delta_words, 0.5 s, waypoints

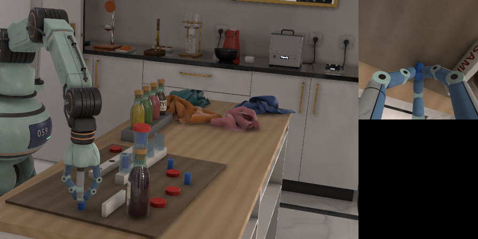R -222 558 1304, -1 100 0, 91 1 -41, 12, tips 0 -14 146, 13 7 145, -12 7 145. Base. Camera 604, 2 25 97, 100 -6 0

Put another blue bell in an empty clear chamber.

R right 10 up 29 away 26 close 12t500511494i486492492m514492492
